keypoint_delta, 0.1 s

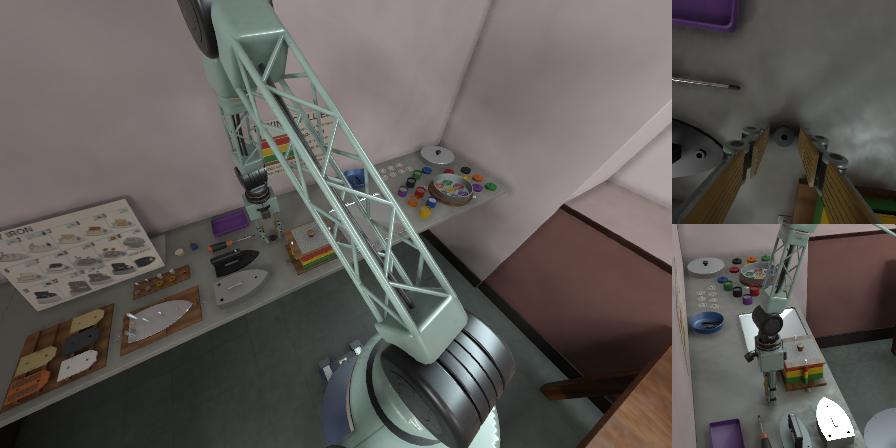R -293 810 642, 0 100 0, 89 0 46, 44. Base. Head -28 49. Camera 838, 0 75 66, 100 0 0

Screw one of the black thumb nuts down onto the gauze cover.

R500500500522499511479499489 E501499
